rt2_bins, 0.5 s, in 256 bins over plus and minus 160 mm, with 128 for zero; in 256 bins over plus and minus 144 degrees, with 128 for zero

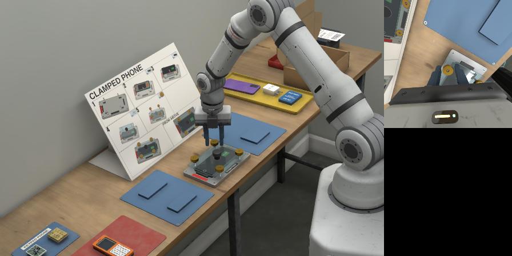R 521 -294 46, 0 0 -100, -98 -20 0, 34. Base. Camera 68 1346 1175, 26 -81 -53, -96 -26 -7

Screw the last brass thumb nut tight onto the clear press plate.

0 128 128 128 128 128 153 217 128 128 128
